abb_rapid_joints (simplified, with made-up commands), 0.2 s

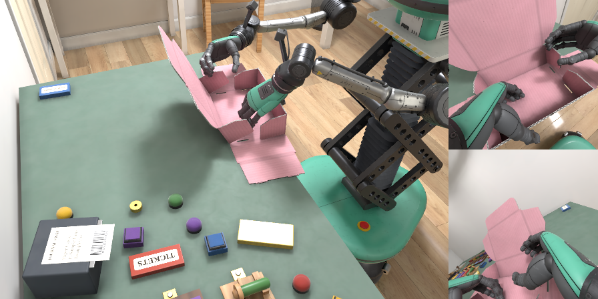R joints 6 13 -3 96 84 -35 3, 544 -107 896, 26 93 -24, 96 -23 15, 48, tips 15 15 124, 21 78 126, 4 79 125, -11 79 121, -27 79 109. L joints 32 21 -34 97 42 -78 36, 479 32 835, -34 -35 -87, -94 20 29, 82, tips 18 4 125, 21 -92 126, 5 -95 125, -8 -95 120, -28 -95 107. Torso joints 276. Base. Camera 886 799 1482, -26 -69 -68, -93 36 0
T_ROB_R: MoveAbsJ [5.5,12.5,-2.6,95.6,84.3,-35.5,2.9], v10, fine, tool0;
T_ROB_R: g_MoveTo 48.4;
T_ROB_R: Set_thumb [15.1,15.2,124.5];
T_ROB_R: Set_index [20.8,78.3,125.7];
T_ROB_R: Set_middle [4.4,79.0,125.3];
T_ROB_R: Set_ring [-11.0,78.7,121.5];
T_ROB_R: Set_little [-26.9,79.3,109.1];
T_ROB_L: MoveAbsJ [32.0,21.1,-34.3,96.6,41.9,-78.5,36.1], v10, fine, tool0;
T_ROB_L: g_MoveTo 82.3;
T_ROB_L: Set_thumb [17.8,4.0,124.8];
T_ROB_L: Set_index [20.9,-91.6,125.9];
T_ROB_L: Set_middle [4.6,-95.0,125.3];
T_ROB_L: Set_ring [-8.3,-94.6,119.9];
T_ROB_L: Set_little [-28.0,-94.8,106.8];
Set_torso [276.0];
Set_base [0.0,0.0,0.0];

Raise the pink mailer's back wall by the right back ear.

T_ROB_R: MoveAbsJ [1.6,12.4,-2.8,97.3,87.1,-34.2,-1.4], v150, fine, tool0;
T_ROB_R: g_MoveTo 48.0;
T_ROB_R: Set_thumb [15.3,15.2,124.4];
T_ROB_R: Set_index [20.9,78.2,125.6];
T_ROB_R: Set_ring [-13.9,67.9,119.6];
T_ROB_R: Set_little [-27.9,78.9,109.2];
T_ROB_L: MoveAbsJ [32.3,20.2,-34.5,92.9,43.1,-79.0,35.4], v80, fine, tool0;
T_ROB_L: g_MoveTo 81.2;
T_ROB_L: Set_thumb [14.8,0.4,125.8];
T_ROB_L: Set_index [20.9,-94.7,125.9];
T_ROB_L: Set_middle [3.6,-97.1,125.6];
T_ROB_L: Set_ring [-12.1,-93.4,121.6];
T_ROB_L: Set_little [-28.0,-94.7,106.9];
Set_torso [274.1];
